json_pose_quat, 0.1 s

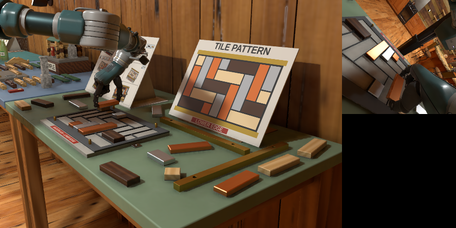R 396 -320 917, 10 18 -98, -91 42 -1, 47, tips 15 6 124, 15 91 126, 6 45 63, -10 43 56, -22 42 51. Base. Camera -559 -1092 1232, 84 46 -29, 47 -88 -2
{"arm": {"position": [0.396, -0.320, 0.917], "rotation": [0.090, -0.538, 0.836, 0.051], "gripper": 0.047, "thumb": [0.015, 0.006, 0.124], "index": [0.015, 0.091, 0.126], "middle": [0.006, 0.045, 0.063], "ring": [-0.010, 0.043, 0.056], "little": [-0.022, 0.042, 0.051]}, "base": [0.000, 0.000, 0.000]}

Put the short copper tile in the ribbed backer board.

{"arm": {"position": [0.397, -0.320, 0.905], "rotation": [0.091, -0.538, 0.837, 0.048], "gripper": 0.032, "thumb": [0.016, 0.024, 0.123], "index": [0.016, 0.072, 0.126], "ring": [-0.010, 0.044, 0.055]}}
